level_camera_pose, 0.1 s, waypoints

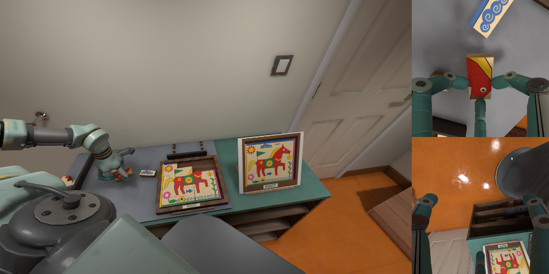R 454 319 -75, 0 100 0, -85 0 52, 142, tips 0 -82 147, 71 41 147, -71 41 147. L -387 585 379, 0 100 0, 89 0 -46, 37, tips 0 27 133, 24 -14 133, -21 -12 132. Base. Camera 1418, 0 67 74, 100 0 0
R613580231500600500415500552142t500500500i500500500m500500500 L403646345500600500589500454037t500500500i500500500m500500500 B500500500

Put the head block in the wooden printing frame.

L423644348500600500599500510023t500494497i494508495m504502498
